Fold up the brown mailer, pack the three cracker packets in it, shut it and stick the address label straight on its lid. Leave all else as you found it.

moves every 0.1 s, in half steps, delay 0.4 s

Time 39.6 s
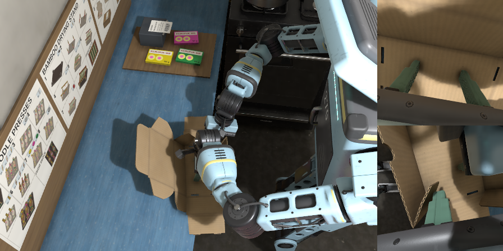C555 R520798436475594477403475499000e577738512 L506807414482598501501500600072e537734342

R557522551500504553500
R555520527499504547500
R547524514499504544500e604544512
R531536509502506544500
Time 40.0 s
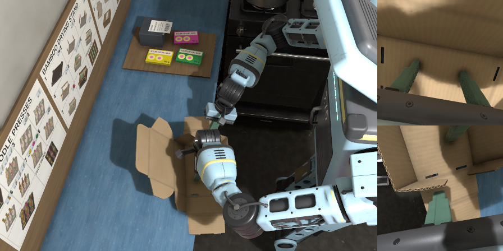C555 R522799452459589480409458501000e590736524 L506807414483598501501500600072e537734341

R519548502502506544500e590566471
R500552497502504540500e573566457
R478554496504504528500e539556452
R455538496502502517500
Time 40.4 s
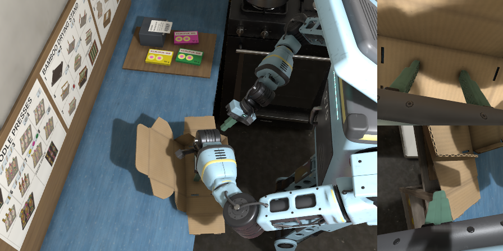C555 R533805456431570482429430504000e612745528 L506807414482598501501500600072e537734341

R445516496
R456492499
R475472503500502500500
R486458505500502497500
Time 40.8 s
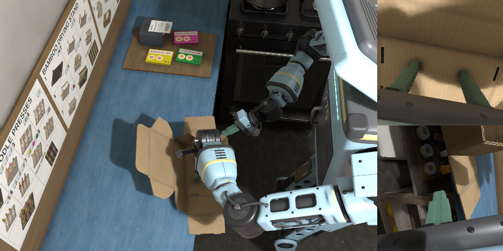C555 R529815456417553485446416504000e620756519 L506807414482598501501500600072e537734342

R486452502499500494500
R480446493500498487500
R475442481500498480500
R497504500500500500500 L497502500500500500500
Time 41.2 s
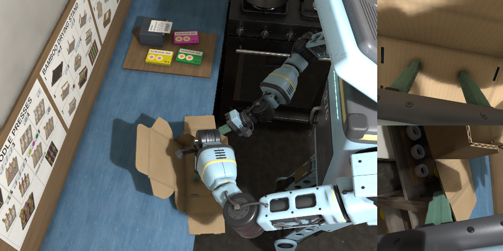C555 R523810456417553485446416505000e616755520 L506807414482598501501500600072e537734342

hold
hold
hold
hold
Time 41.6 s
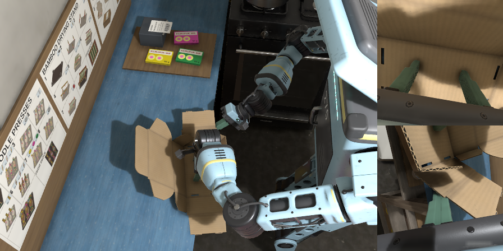C555 R520802454420558485441420504000e611751522 L505807413482598500500500600072e537734342

R498496503501496498500 L500514500
R495484504500492497500 L502522501
R489468491500494490500 L503522500
R487462475500496480500
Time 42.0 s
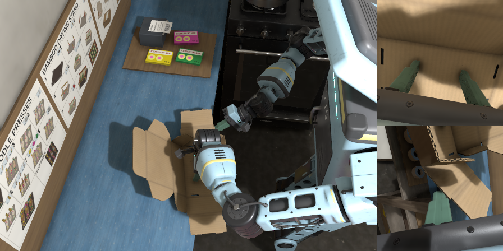C555 R522804455419557485442418504000e613752522 L505807414481598500500500600072e537734341

R484460458499496474500
R488468450498496473500
R488478446499496472500
R493490444500496470500
